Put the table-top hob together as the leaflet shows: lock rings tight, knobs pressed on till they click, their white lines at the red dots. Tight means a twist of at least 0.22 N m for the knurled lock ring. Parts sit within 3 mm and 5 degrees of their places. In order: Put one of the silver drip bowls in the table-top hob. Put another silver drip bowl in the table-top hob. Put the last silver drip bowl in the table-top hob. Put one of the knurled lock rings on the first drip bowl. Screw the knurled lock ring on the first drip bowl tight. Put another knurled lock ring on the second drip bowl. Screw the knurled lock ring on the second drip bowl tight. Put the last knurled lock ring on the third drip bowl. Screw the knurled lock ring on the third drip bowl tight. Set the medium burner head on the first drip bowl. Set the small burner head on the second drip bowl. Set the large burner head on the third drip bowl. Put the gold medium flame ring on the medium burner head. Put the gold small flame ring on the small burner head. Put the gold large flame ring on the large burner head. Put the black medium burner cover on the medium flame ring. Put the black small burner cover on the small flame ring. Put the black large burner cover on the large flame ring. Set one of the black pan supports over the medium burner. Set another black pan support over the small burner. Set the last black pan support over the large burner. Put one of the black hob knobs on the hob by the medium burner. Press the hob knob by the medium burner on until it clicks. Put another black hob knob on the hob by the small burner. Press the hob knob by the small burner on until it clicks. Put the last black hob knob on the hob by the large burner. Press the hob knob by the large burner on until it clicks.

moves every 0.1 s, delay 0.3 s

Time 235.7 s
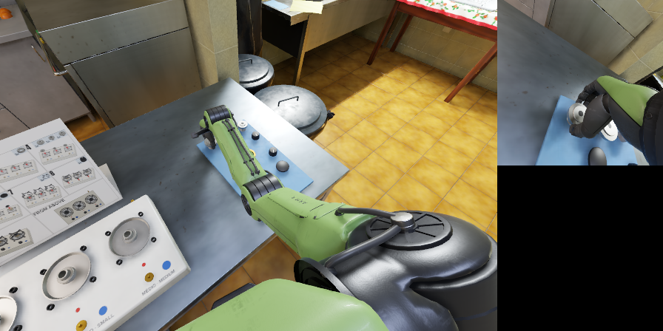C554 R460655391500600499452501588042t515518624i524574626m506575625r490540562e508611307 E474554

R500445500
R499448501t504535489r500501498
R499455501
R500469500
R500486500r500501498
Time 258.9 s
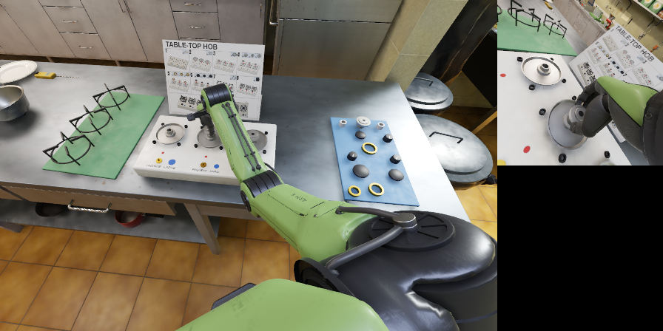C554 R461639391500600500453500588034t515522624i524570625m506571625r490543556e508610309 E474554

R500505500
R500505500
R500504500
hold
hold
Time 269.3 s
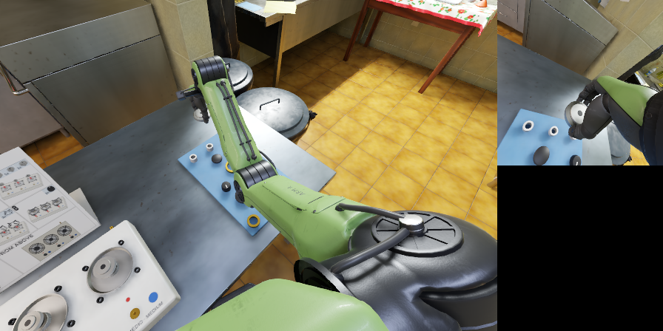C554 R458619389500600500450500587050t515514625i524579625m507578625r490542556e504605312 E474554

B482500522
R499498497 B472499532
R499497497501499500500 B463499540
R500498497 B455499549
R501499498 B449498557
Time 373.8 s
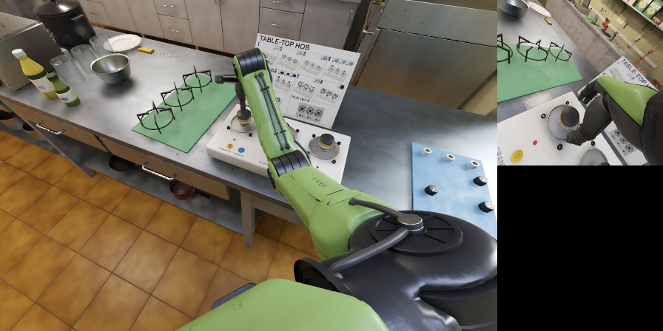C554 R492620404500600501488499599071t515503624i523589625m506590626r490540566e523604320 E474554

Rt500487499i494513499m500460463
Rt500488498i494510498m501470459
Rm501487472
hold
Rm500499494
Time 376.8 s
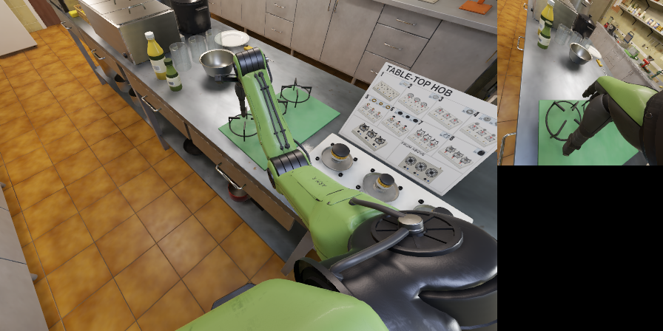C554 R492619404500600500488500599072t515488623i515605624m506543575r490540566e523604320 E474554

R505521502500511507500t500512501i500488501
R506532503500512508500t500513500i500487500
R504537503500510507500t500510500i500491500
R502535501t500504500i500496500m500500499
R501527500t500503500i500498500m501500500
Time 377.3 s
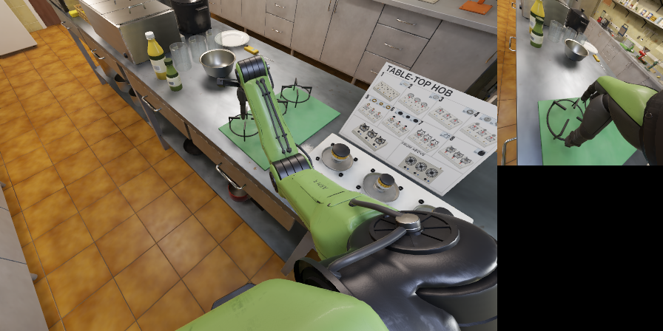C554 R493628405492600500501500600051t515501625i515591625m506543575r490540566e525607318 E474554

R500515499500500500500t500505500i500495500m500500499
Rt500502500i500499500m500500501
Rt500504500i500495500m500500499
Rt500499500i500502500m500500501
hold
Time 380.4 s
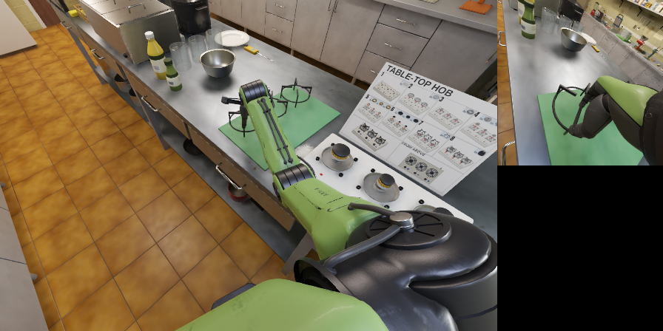C554 R493636405489599500506500600027t515517624i514574625m506543567r490541559e526609316 E474554

R485456504500496500500m500501498r500501499
R472466507500492500500
R462478510501489500500
R460489511501489500500
R466496509501490500500
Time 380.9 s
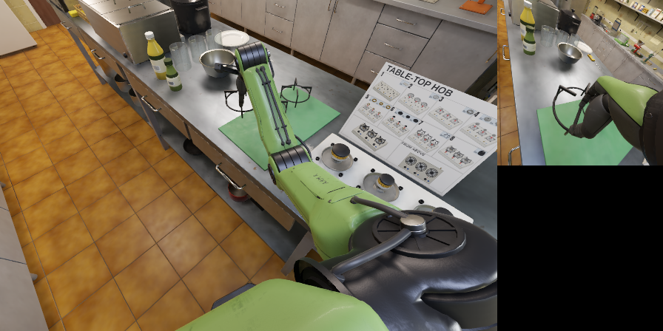C554 R489612407488599500502501600027t515517624i514574625m506544564r490542556e520598324 E474554

R480499505
hold
hold
R500499499
hold
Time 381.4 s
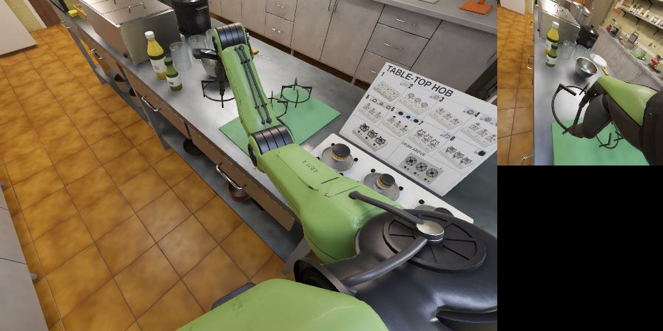C554 R473608411489599498486500599027t515517624i514574625m506544563r490542556e512590326 E474554

B496500506
B488500515
B478499527
R500496496 B470499538
B462498547
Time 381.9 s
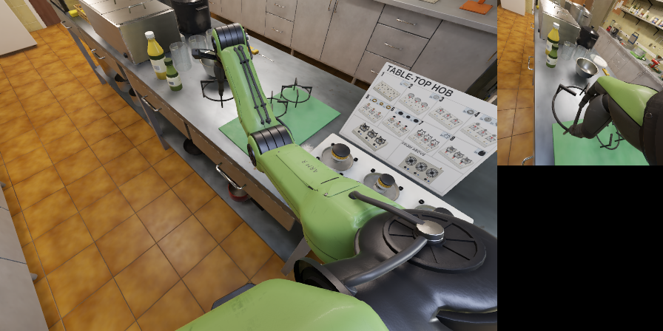C554 R473609410489599498487500599027t515517624i514574625m506544563r490542556e511590325 E474554

R500497498 B455498555
R500499499 B449497563
B444497570
R500498498501499500500 B441496575
B438496578
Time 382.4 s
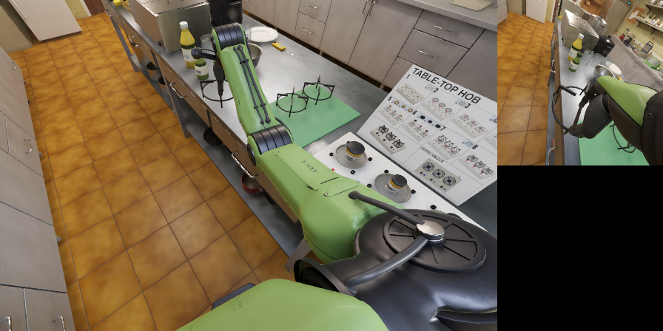C554 R473608410488599498486500599027t515517624i514574625m506544563r490542556e510590323 E474554

B436495580
Rt501534490m500501500r500501500 B437495579
B438495577
B440496573
B444496569
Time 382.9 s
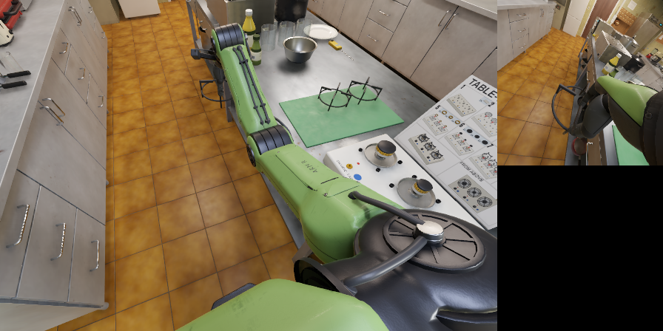C554 R473608410489599499486500599027t515517624i514574625m506544563r490543556e510590323 E474554

B450496564
B455497557
B462498545
R502500502 B470498536
Rt505534490 B478499527
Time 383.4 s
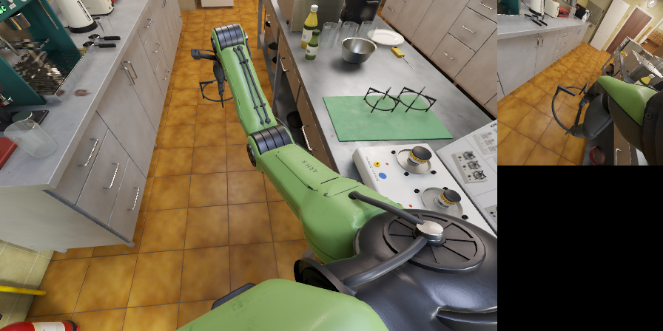C554 R472608411489599499486500599028t512517624i515574625m506545563r490543556e510590325 E474554

B487499515
R501500502500501500500 B495499505
B496499496
R500500501 B492499486
R500499498500500500500 B485499475
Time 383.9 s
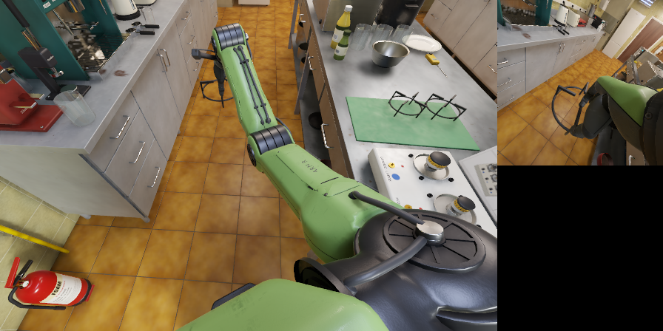C554 R473608411489599499486499599028t513517624i515574625m506545563r490543556e511590327 E474554

R502496496 B479500464
R503496497 B473500452
B468501442
B463502433
R501499499 B459503426
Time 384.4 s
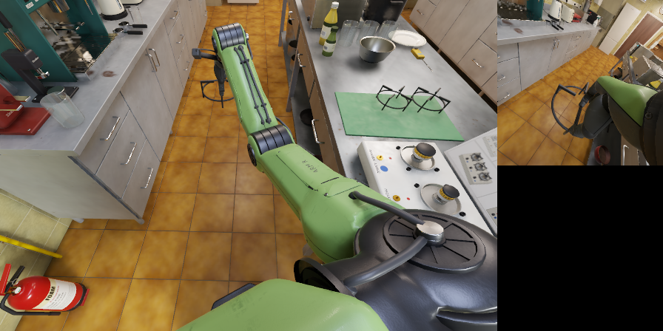C554 R474608410489599498487500599028t514517624i515574625m506545563r490543556e514590325 E474554

B456503421
B454504418
R500498498 B451504414
B450505413
B449505413
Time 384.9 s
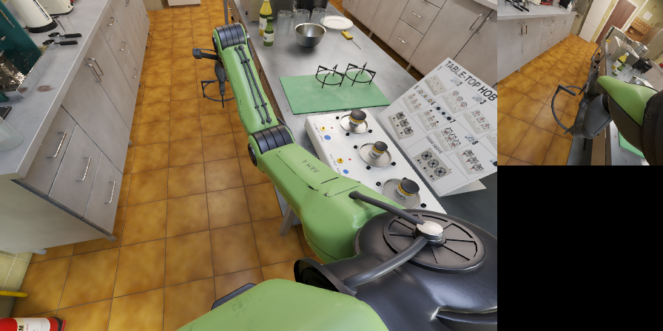C554 R474608411489599498487500599028t514517624i515574625m506545563r490543556e516590324 E474554

B450505415
B451505418
B452505422
R499499500 B455504427
B459504434
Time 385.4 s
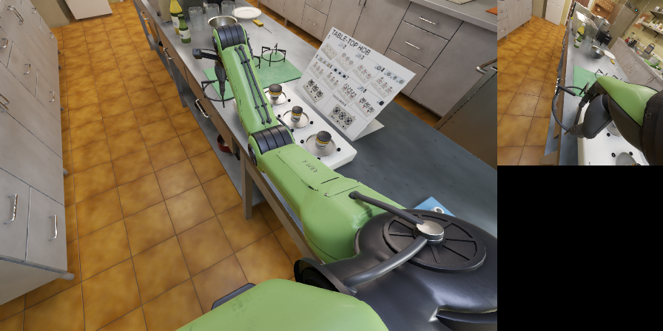C554 R474608411489599498487500599028t514517624i515574625m506545563r490543556e515590324 E474554

B462503440
Rt505534490 B466503448
R498499500 B472502456
B477502464
R498500501 B483502474
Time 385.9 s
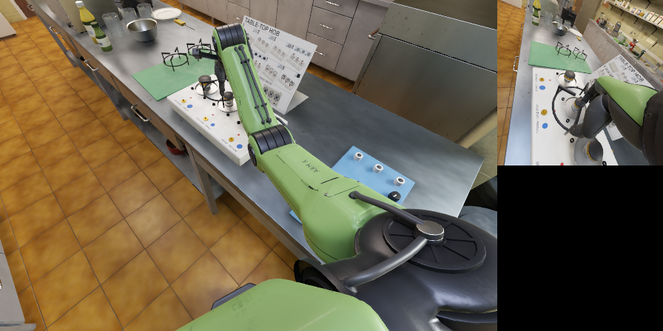C554 R474608411489599498487500599028t514517624i514574625m506545563r490543556e514590325 E474554

B489501483
R498500501 B495501493
hold
hold
hold
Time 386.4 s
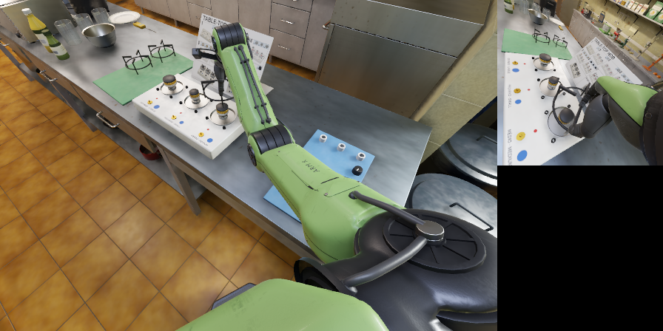C554 R473608411489599499487500599028t516517624i514574625m506545563r490543556e511590327 E474554

hold
Rt501534490
R500499499
hold
hold
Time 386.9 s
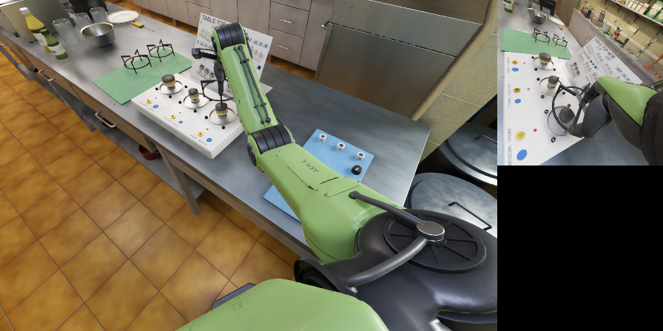C554 R473608411489599498486500599028t516517624i514574625m506545563r490543556e511590326 E474554

hold
R497509499501499500500 B500500500
R495522499502498500500
R494534499502498500500
R495539500502498500500
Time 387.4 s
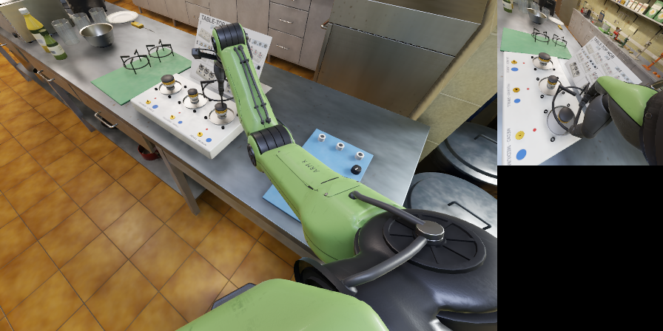C554 R473608411489599499486500599028t514517624i514574625m506545563r490543556e511591326 E474554

R497537499
R499529499
R500515499
R500504499501500500500
hold
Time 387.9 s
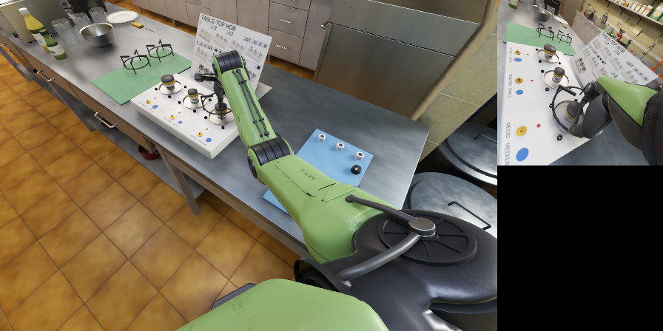C554 R471627410489599500483498599028t514517624i514574625m506545563r490543556e512598322 E474554

hold
hold
hold
hold
hold
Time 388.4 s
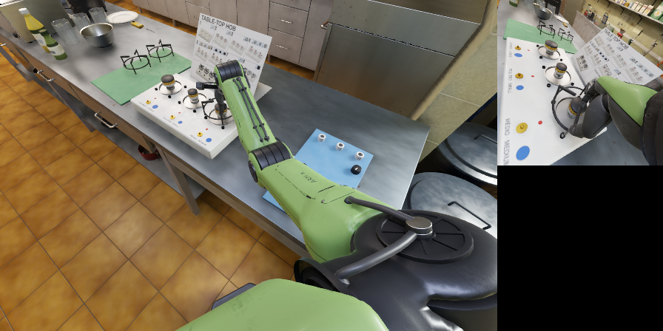C554 R471629410488599500483498599028t514517624i514574625m506545563r490543556e512599321 E474554

hold
hold
hold
hold
hold
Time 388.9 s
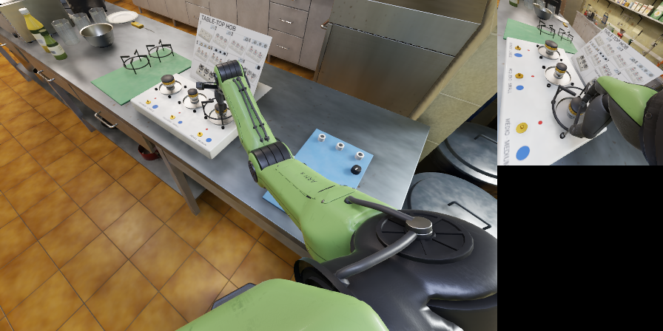C554 R471629410488599500483498599028t514517624i514574625m506545563r490543556e512599321 E474554

R500500500
R500502501500502501500
R500504501500503502500
R501505501
R501505500
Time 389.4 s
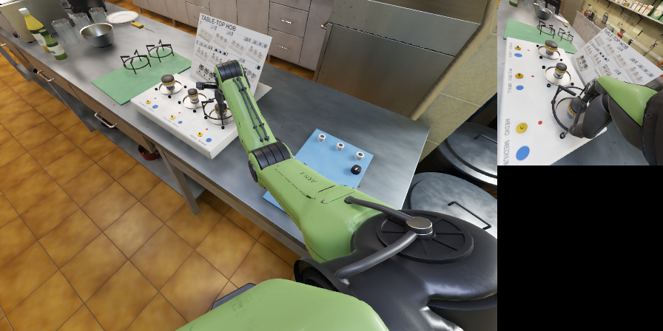C554 R471630410488599500483498599028t514517624i514574625m506545563r490543556e512598321 E474554

R500505499
R500505499
R500506499
R500507500
R500499500
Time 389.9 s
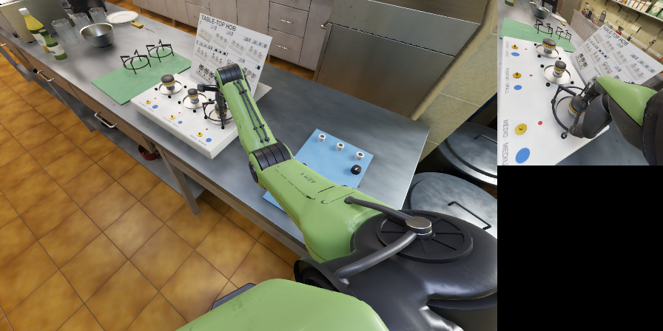C554 R471632411486599501486497599028t514517624i514574625m506545563r490543556e512599321 E474554

hold
hold
hold
hold
hold
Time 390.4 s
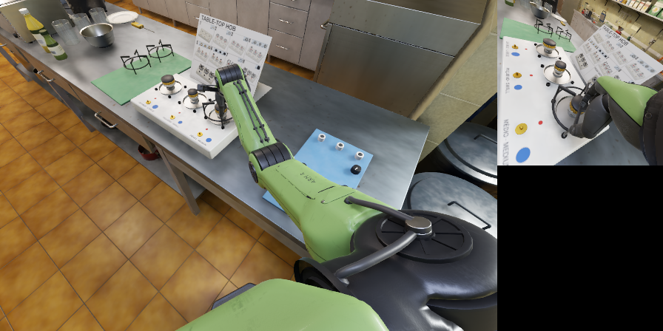C554 R471632411487599500486498599028t514517624i514574625m506545563r490543556e512599321 E474554

R500495500
R500491500
hold
hold
R500499499
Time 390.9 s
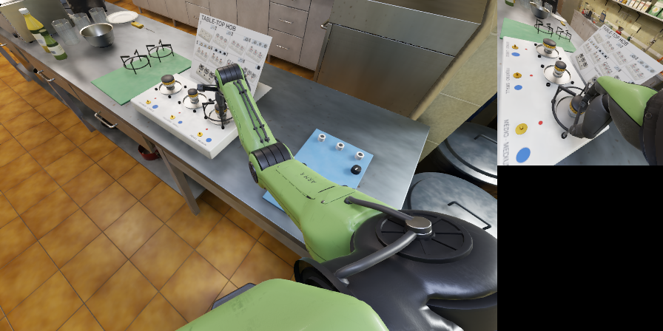C554 R471631411487599500486498599028t514517624i514574625m506545563r490543556e512599321 E474554

hold
hold
R500497499
R500496499
hold
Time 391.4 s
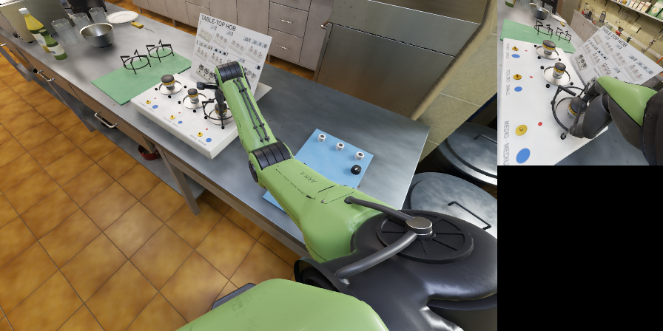C554 R471630411487599500485498599028t514517624i514574625m506545563r490543556e512599321 E474554

R500498500
hold
hold
hold
hold
hold
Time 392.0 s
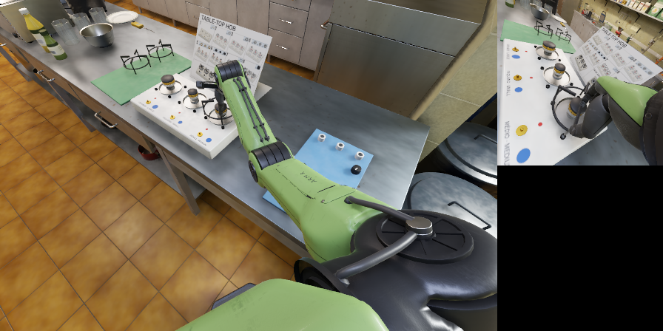C554 R471629410487599500485498599028t514517624i514574625m506545563r490543556e512598321 E474554

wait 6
R500500499
R500502499
R500504499
R500505500
R500505500
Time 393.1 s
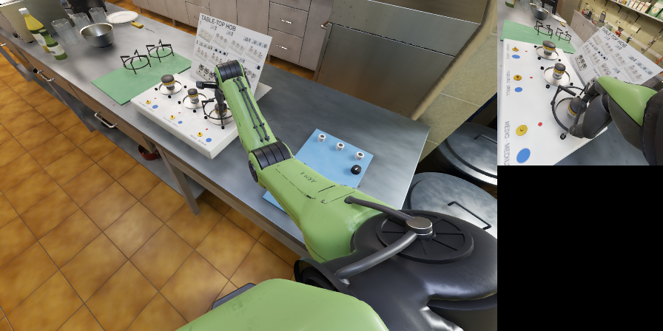C554 R471630410487599500485498599028t514517624i514574625m506545563r490543556e512599321 E474554

R500505500
R500504500
R500504499
R500503499
R500502500
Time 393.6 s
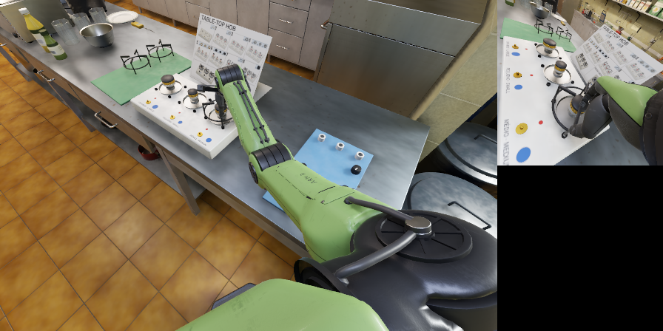C554 R471633410487599500485498599028t514517624i514574625m506545563r490543556e512599321 E474554

hold
hold
hold
hold
R500500500500500500500t502518497i503482496
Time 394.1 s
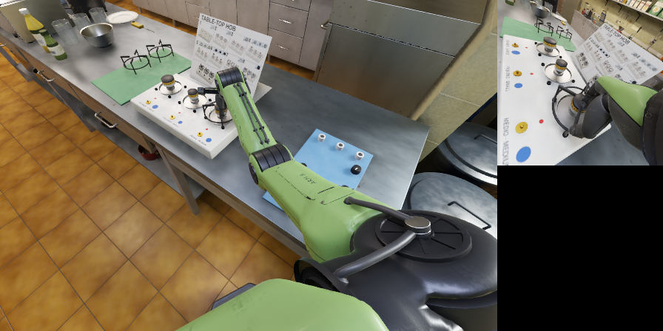C554 R470634411487599500485498599030t514515624i515575626m506545563r490543556e512600321 E474554

Rt500499500i500499500
Rt500498500i500501500
Rt500498500i500503500
Rt500497500i500503500
Rt500494500i500507500m500499503r500499502
Rt501494500i500508500m500499506r500499505
Rt501496500i500506500r500499505
Rt501499500m500500506r500499505
Rt500501500m500499505r500499505
R501494499t500501500m500499504r500498504
R501482499m500500503r500499503
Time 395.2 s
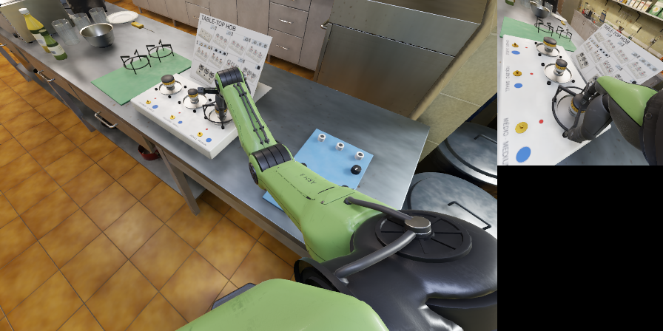C554 R470634411487599500485498599042t515508624i515585626m506544569r490542561e512600321 E474554

R509470499500500498500
R521464498500498494500
R531471497500498491500
R536484497499498491500
R529495497499499493500
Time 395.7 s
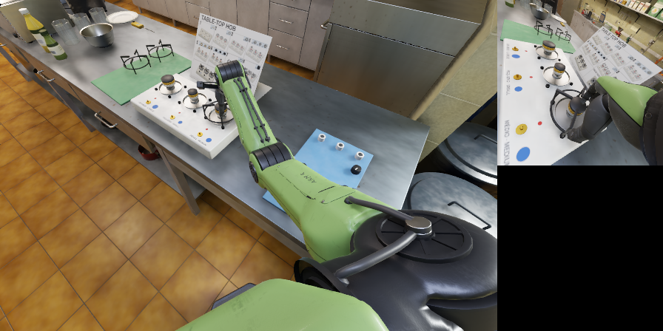C554 R473625410489599500485498599041t515509624i515585626m506544574r490540566e514598322 E474554

R514499499
hold
hold
hold
B496500505
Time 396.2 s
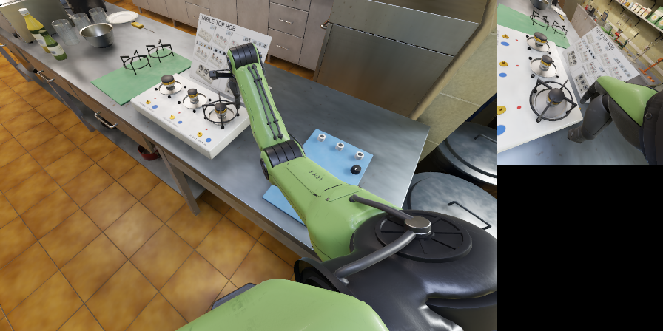C554 R486619409500600500483500599041t515509624i515585626m506544574r490540566e519599323 E474554

R501500500500500500500 B485500519
R499499498 B472499538
B464498550
B465498547
B475499532
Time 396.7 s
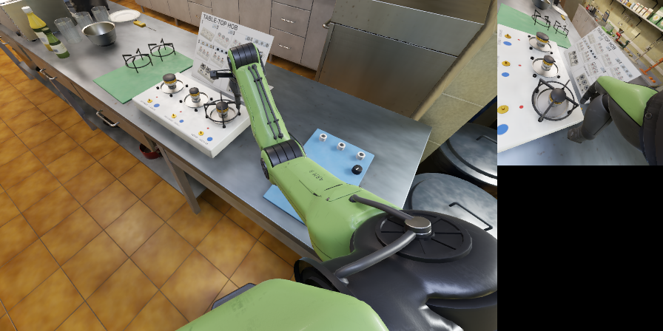C554 R487620409500600500483500599041t515509624i515585626m506544574r490540566e519599322 E474554

B491500514
R502505506 B505500508
B517500515
R496502502 B527500529
B536501541
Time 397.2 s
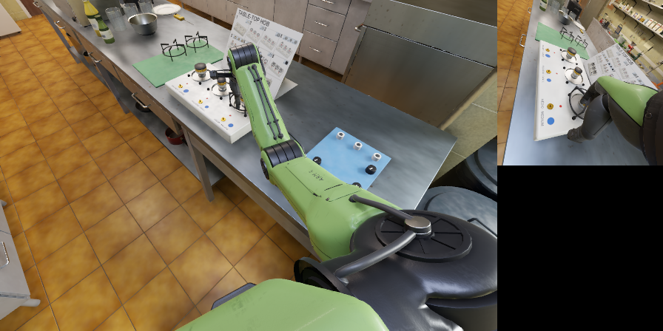C554 R486619410500600501483499599041t515509624i515585626m506544574r490540566e518599325 E474554

B544502551
R498501502 B552503559
B558503565
B563504571
B567505577
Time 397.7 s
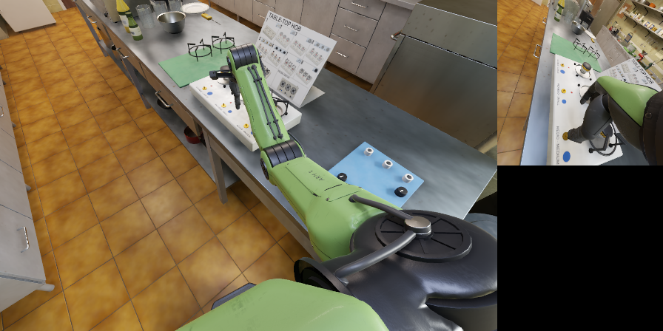C554 R486619409500600500483500598041t515509624i515585626m506544574r490540566e514599327 E474554

R497499499 B569505579
B570505578
R499500500 B569505577
B567505576
B562504570
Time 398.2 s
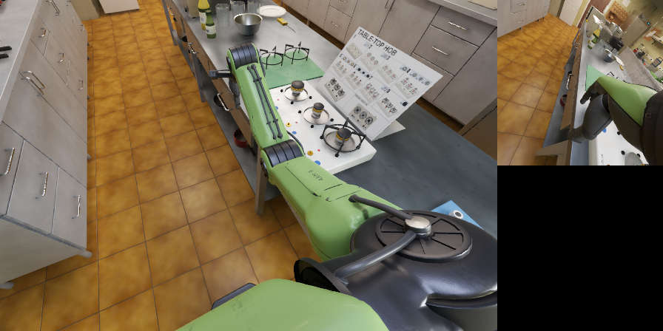C554 R486619409500600500483500598041t515509624i515585626m506544574r490540566e514599327 E474554

B557504564
B551503558
B543503548
R501498498 B534502538
R502498498 B525501527
